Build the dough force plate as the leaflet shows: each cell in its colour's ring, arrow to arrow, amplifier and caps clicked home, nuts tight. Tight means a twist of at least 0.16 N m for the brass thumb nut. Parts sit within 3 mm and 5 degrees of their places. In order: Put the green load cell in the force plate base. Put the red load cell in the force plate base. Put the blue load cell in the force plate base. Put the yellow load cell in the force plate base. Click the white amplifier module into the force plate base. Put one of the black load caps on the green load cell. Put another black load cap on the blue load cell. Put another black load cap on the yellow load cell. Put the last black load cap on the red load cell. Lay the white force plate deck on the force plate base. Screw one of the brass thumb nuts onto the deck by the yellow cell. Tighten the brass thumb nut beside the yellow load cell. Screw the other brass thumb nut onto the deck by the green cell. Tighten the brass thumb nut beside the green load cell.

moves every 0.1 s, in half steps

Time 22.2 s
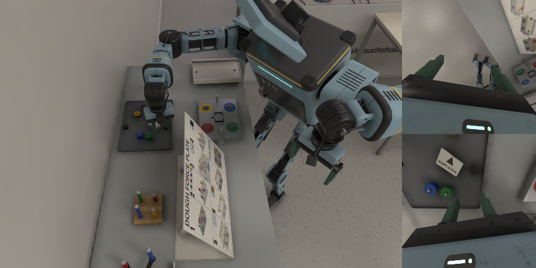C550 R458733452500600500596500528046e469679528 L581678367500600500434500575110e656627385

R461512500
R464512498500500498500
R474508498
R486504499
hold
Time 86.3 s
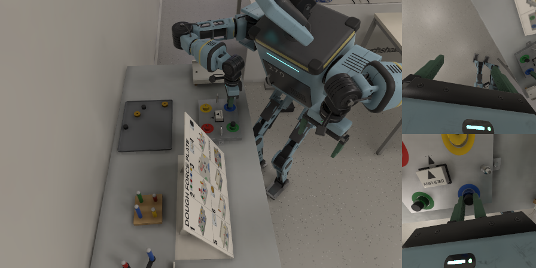C550 R534737493500600500489500599020e481682549 L593678390500600500434500575110e667627408

hold
R500506500
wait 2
R500510500
R500514500
R500520500
R500522500
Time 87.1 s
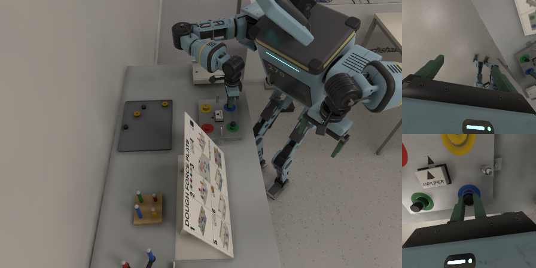C550 R534738493500600500489500599020e481683549 L593678390500600500434500575110e667627408

R500522500
R500520500
R500510500
R500498500
R500494500
R500490500
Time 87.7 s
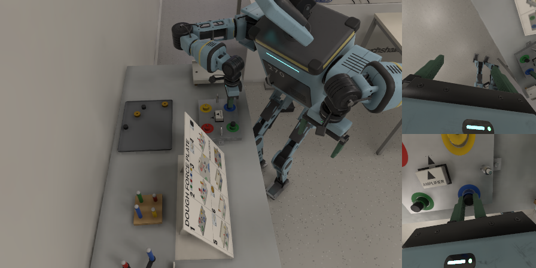C550 R534737493500600500489500599020e481683549 L592678390500600500434500575110e667627408

hold
R500496500
hold
hold
R500504500
R500508500500500500514
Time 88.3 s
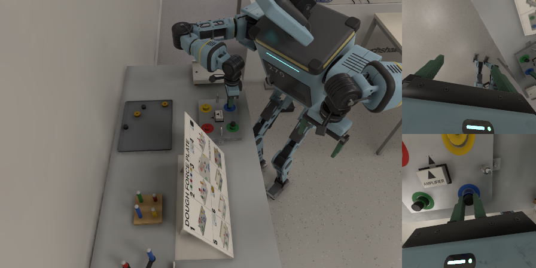C550 R534737493500600500489500599020e481682549 L593678390500600500434500575110e667627408

R500508500
hold
R500500500
hold
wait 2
R500480500
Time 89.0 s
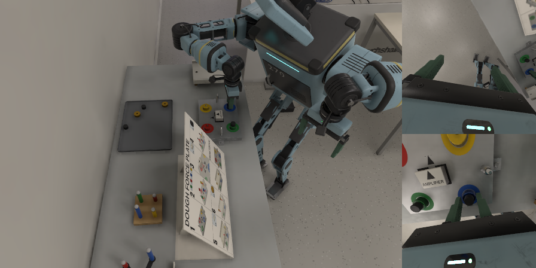C550 R534737493500600500489500599034e481683549 L592678390500600500434500575110e667627408

R496458501500500500504
R475440501e498462518
R451436501e496458538
R426456502
R405482504
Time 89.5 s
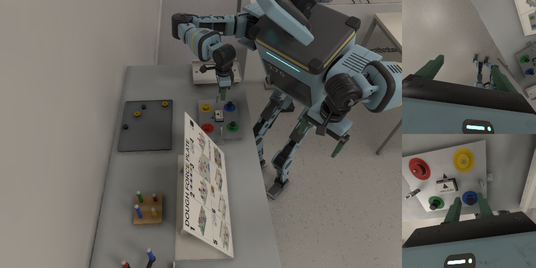C550 R521724493500600500489500599038e480675557 L593678390500600500434500575110e667627408

R397496504
R397500504
R397500504
R397500504
R397500502e502500521
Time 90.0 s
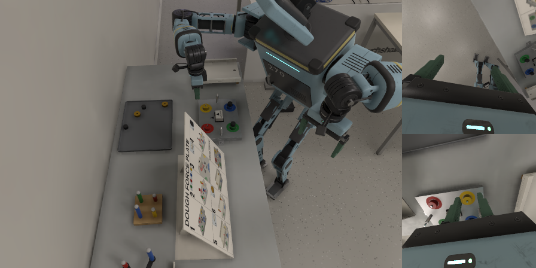C550 R493723495501600500489500599038e480677570 L593678390500600500434500575110e667627408

R395502502e501496513
R395500502e501498506
R397500504e500500500
R397502504e499500494
R397502504
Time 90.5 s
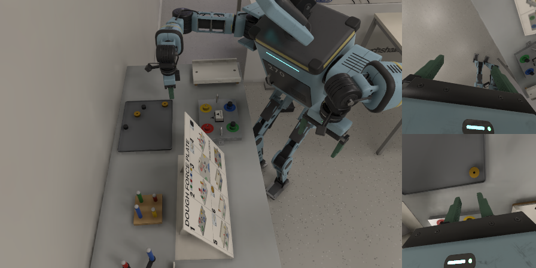C550 R464723496501600500489500599038e480677571 L593678390500600500434500575110e667627408

R395502502
R398504500
R397512502
R403522501
R422542501
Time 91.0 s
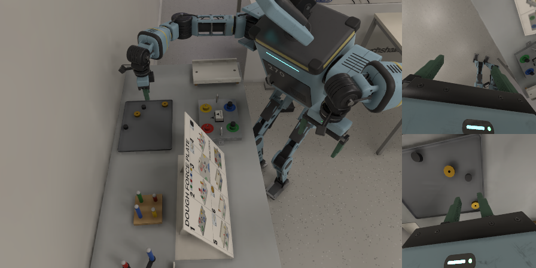C550 R437727498501600500489500599038e480678562 L592678390500600500434500575110e667627408

R445554500
R469548499
R490530498
R501514496
hold
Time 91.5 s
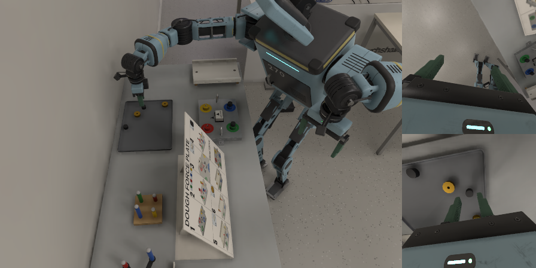C550 R432735498500600500489500599038e480682557 L593678390500600500434500575110e667627408

R500500498
hold
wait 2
R502520502
R501540504
R499548504
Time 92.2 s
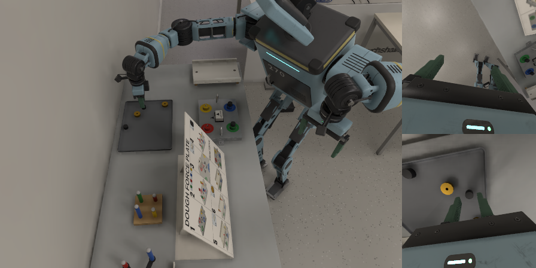C550 R432740498500600500489500599038e480684558 L593678390500600500434500575110e667627408

R500542500
R500526498
hold
hold
R500500500500500500463
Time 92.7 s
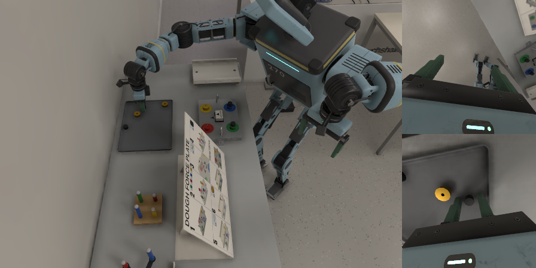C550 R432745498500600500489500599038e480687557 L593678390500600500434500575110e667627408

hold
hold
hold
R500496500
R500478500
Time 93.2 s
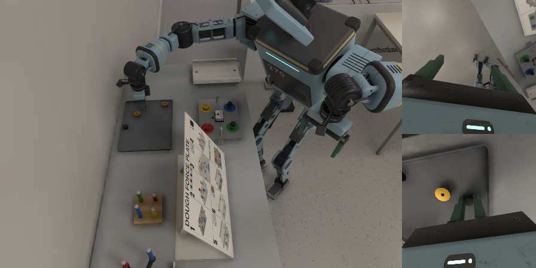C550 R432745498500600500489500599020e480686557 L593678390500600500434500575110e667627408

R500456500
R504428501
R515412499
R540416496
R568436497e499468534
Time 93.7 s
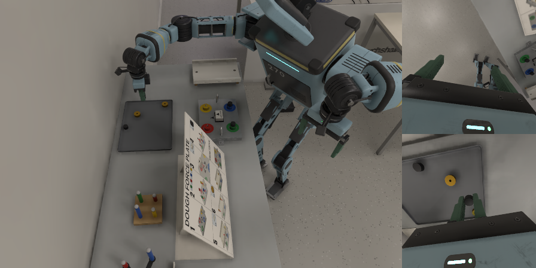C550 R436727497500600500489500599020e480679560 L592678390500600500434500575110e667627408

R589464495
R602488494
R606500493
R604500492
R606502493
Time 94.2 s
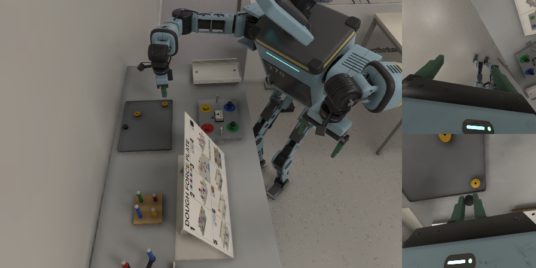C550 R462722495499600500489500599020e480677570 L592678390500600500434500575110e667627408

R608502493
R606502493
R606502493e499496494
R606506492e500494484
R604512492
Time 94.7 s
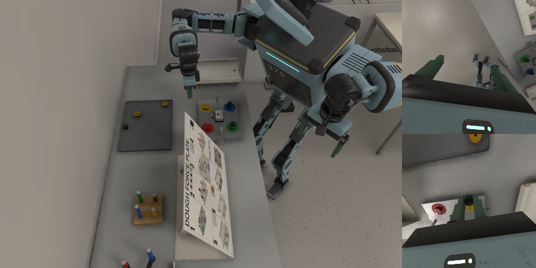C550 R491723493500600500489500599020e480676569 L592678390500600500434500575110e667627408

R588528493
R569538495
R539534498
R516522500
R502512500
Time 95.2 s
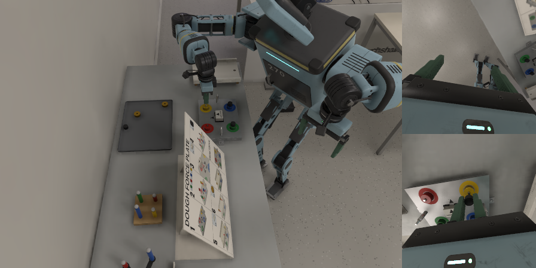C550 R506730492500600500489500599020e480680564 L593678390500600500434500575110e667627408

hold
hold
hold
hold
R498514500
R498530500
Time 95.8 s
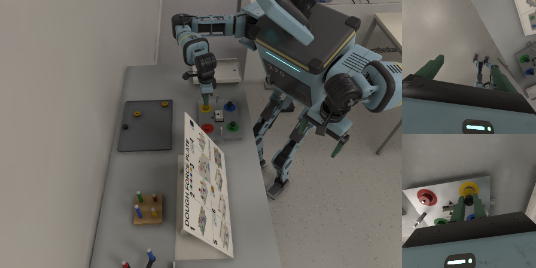C550 R506733492500600500489500599020e480680564 L593678390500600500434500575110e667627408

R498530500
R498520500
R500514500
R500512500
R500508500
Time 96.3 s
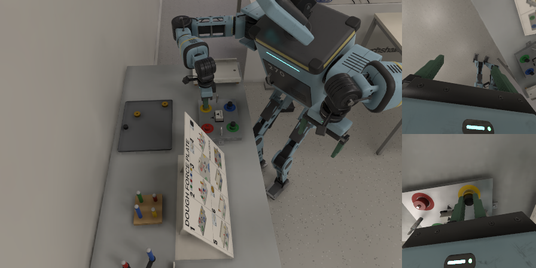C550 R505737492500600500489500599020e480683564 L593678390500600500434500575110e667627408

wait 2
R500510500
R500514500
R500518500
R500522500
R500522500
R500520500
R500510500
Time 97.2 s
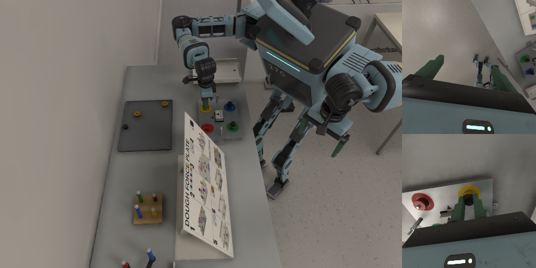C550 R505737492500600500489500599020e480684564 L593678390500600500434500575110e667627408

R500500500
R500494500
R500490500
hold
hold
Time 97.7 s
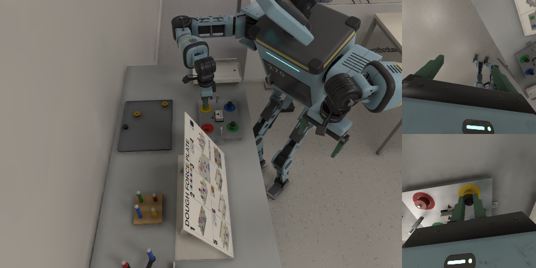C550 R505736492500600500489500599020e480683564 L593678390500600500434500575110e667627408

hold
R500504500
R500508500500500500514
hold
hold
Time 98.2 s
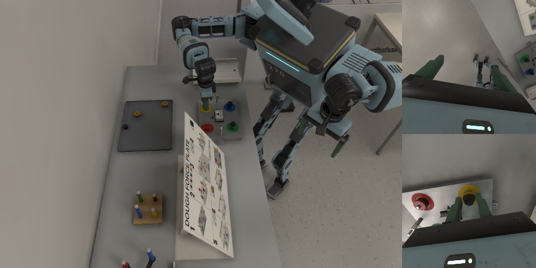C550 R505737492500600500489500599034e480684564 L592678390500600500434500575110e667627408

hold
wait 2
R500480500e501482496
R498460500500500502504
R479444504
R455440509
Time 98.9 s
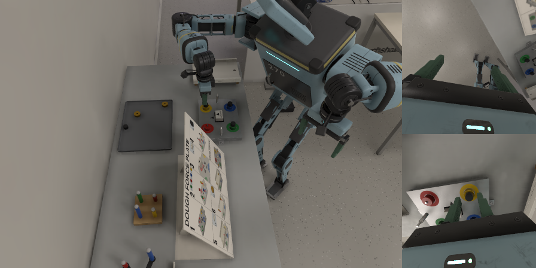C550 R502728492499600500489500599038e480679565 L593678390500600500434500575110e667627408

R430454511500502498500
R413480516
R402494517502502500500
R400498517500504502500
R402500515
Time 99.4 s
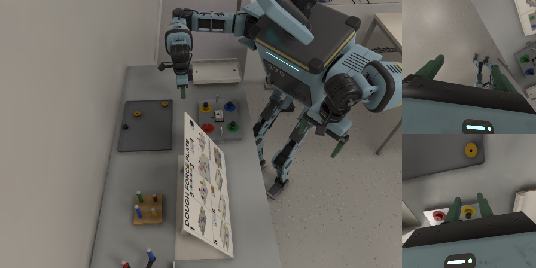C550 R478723497500600500492500600038e480677573 L592678390500600500434500575110e667627408

R404502516500502500500
R402502515e500492500
R402500517502502502500e499494496
R404498516500504502500e498498489
R411500515
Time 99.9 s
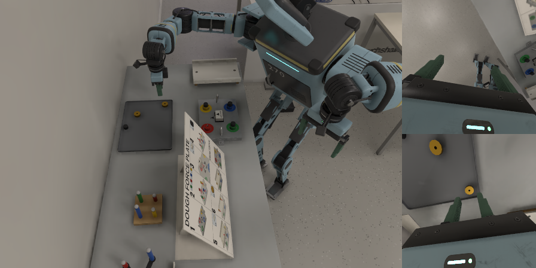C550 R452723502501600500494500600038e480677573 L593678390500600500434500575110e667627408

R430500511500502502500
R453502508
R477500503
R492500500
hold
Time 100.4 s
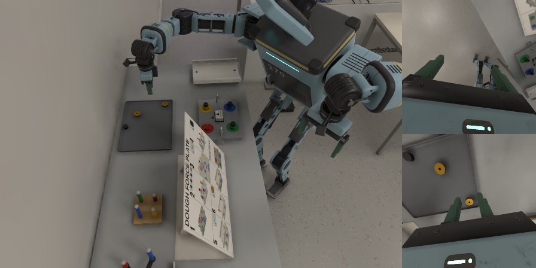C550 R443723503500600500494500600038e480677570 L593678390500600500434500575110e667627408

hold
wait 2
B504502500
B513507500
B526514500
B539520500
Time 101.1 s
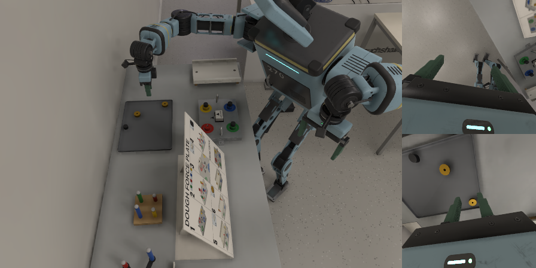C550 R441723499500600500495500600038e478677565 L591677386500600499434500575110e665627403

B547524500
B550526501
R500500500 B548525501
B540521500
B529515500
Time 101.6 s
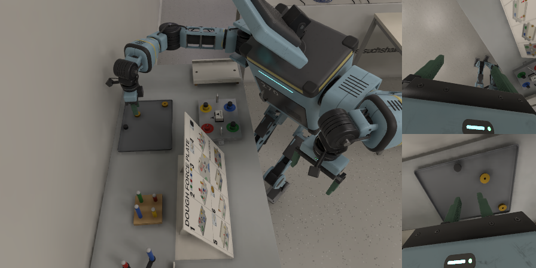C550 R430723470500600501494499600038e467677538 L580678357500600500434500575110e655627376

B516509500
hold
hold
hold
hold
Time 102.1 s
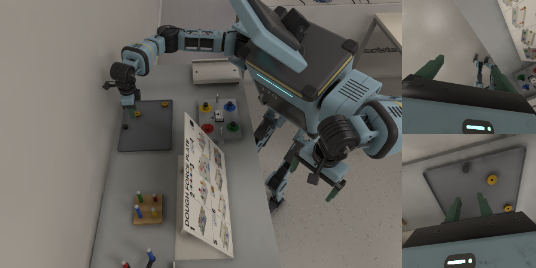C550 R429723467500600500494500600038e466677534 L579678354500600500434500575110e653627372

hold
hold
hold
hold
hold
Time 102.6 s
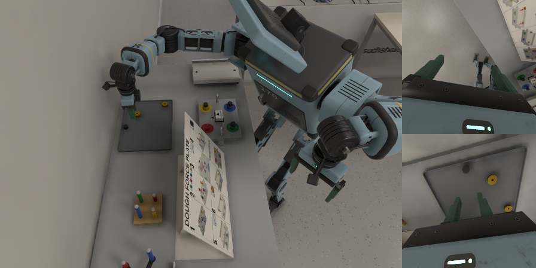C550 R429723467500600500494500600038e466677534 L579678354500600500434500575110e653627372

hold
R484516500
R465532500
R449548499
R443552500
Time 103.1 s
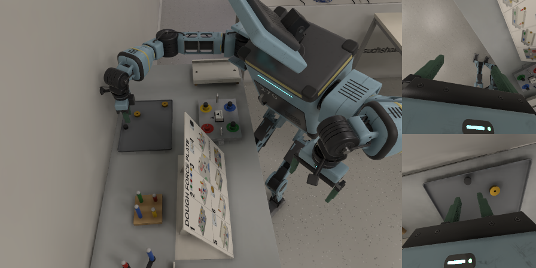C550 R420731467500600500494500600038e466679530 L578678354500600500434500575110e653627372

R457540501500500500500
R475522501
R490510500
hold
hold
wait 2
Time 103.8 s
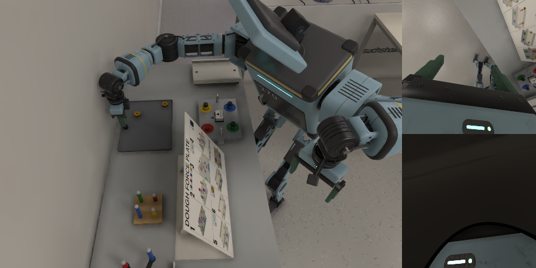C550 R416735467500600500494500600038e466682525 L578678354500600500434500575110e653627372

R500520502
R500540502
R500548500
R500542500
R500526500
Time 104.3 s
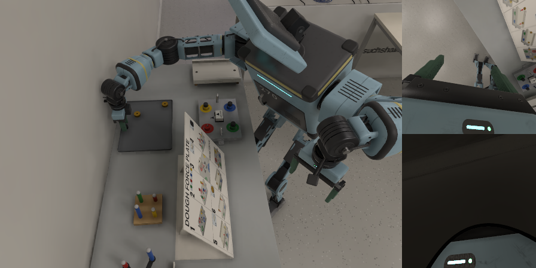C550 R415744467500600500494500600038e466686525 L578678354500600500434500575110e653627372

hold
hold
hold
R498500500498500500463
hold
hold
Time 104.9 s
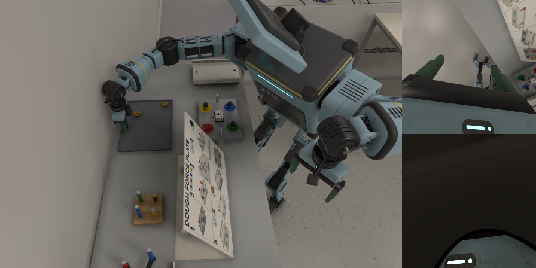C550 R415745467500600500494500600021e466686525 L578678354500600500434500575110e653627372

hold
hold
hold
R500488500
R500466500
R504438501
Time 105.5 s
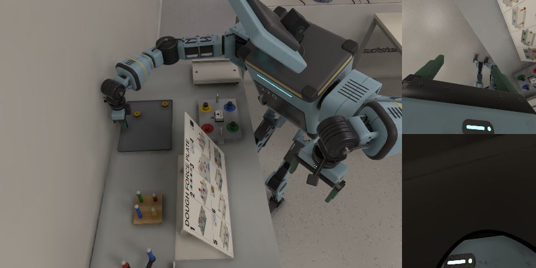C550 R415742467500600499494501600020e466685525 L578678354500600500434500575110e653627372

R510414500
R531410497502500500500
R562426495
R587456497
R601482498
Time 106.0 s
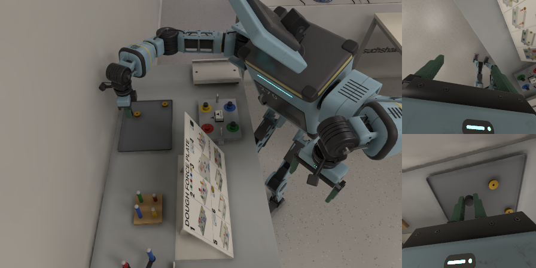C550 R428723466499600500494500600020e466678533 L579678354500600500434500575110e653627372

R610496495e504496540
R612500494e503498531
R612500494e503498523
R611502496
R610500494
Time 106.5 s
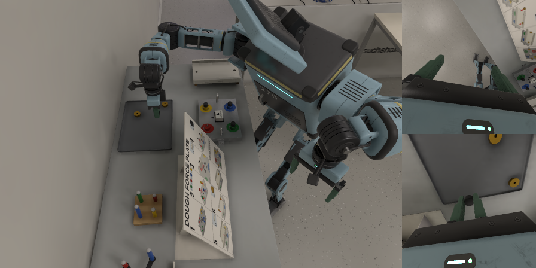C550 R457722464499600500494500600020e467677540 L579678354500600500434500575110e653627372

R610504494
R610502494
R612502494
R610504494
R610506495e496494464
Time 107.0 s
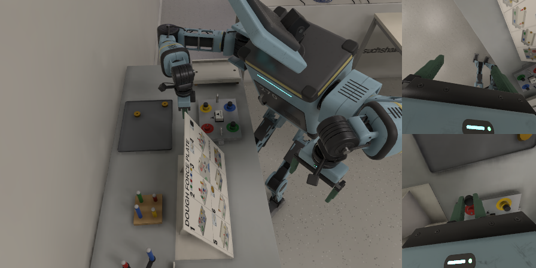C550 R487722462499600500495500600020e466677536 L579678354500600500434500575110e653627372

R604516494e498494454
R591530496
R564536496
R533534499
R509520498
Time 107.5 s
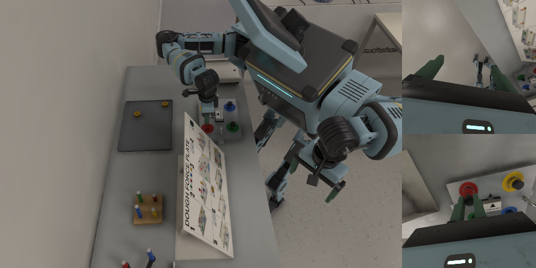C550 R507730461500600500494500600020e466679526 L579678354500600500434500575110e653627372

R502508500
hold
hold
hold
hold
R498516498
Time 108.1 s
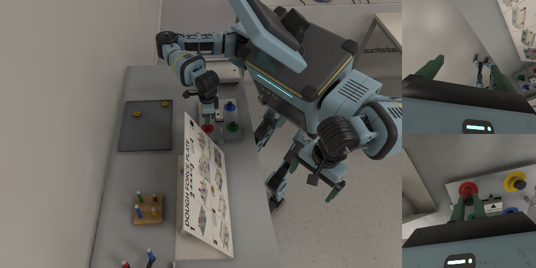C550 R507731461500600500494500600020e466679526 L578678354500600500434500575110e653627372

R499528496
R500528498
R500518498
R500514500
R500512500
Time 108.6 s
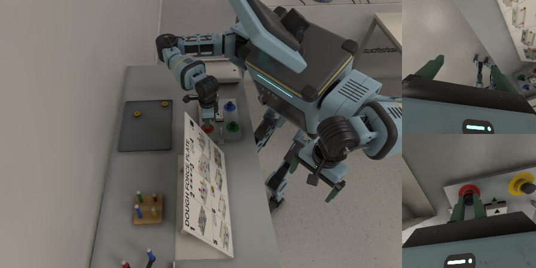C550 R507737461500600500494500600020e466683526 L579678354500600500434500575110e653627372

R500508500
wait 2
R500510500
R500514500
R500520500
R502524500
hold
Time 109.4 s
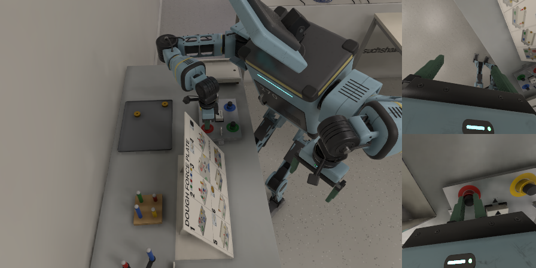C550 R507738461499600500494500600020e466684526 L579678354500600500434500575110e653627372

R500520500500500498500
R500510500
R500498500
R500492500
R500490500
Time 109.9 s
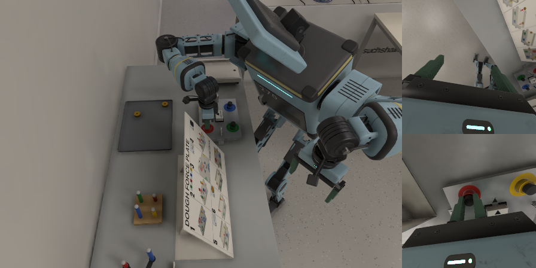C550 R507737461500600500494500600020e466683526 L578678354500600500434500575110e653627372

hold
hold
R500498500
hold
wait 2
R500506500
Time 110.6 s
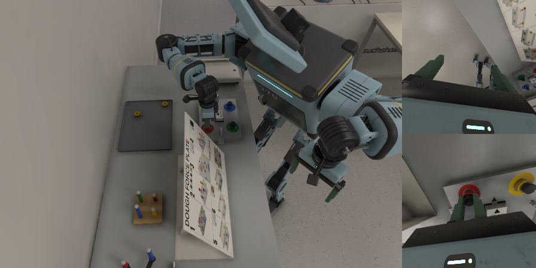C550 R507736461500600500494500600020e466683526 L579678354500600500434500575110e653627372

R500510500500500500514
R500508500
hold
hold
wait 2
R500476500
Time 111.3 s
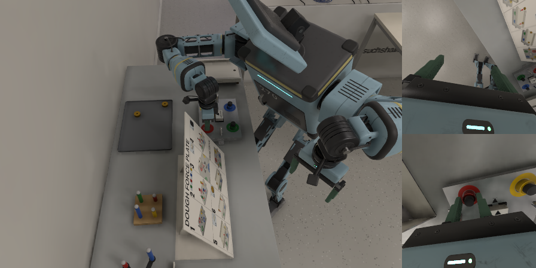C550 R507737461500600500494500600034e466684526 L578678354500600500434500575110e653627372

R497452503500498500506e499468504
R482434518500486500500
R463430539500472500500
R446452560500464500500
R433480573500464500500
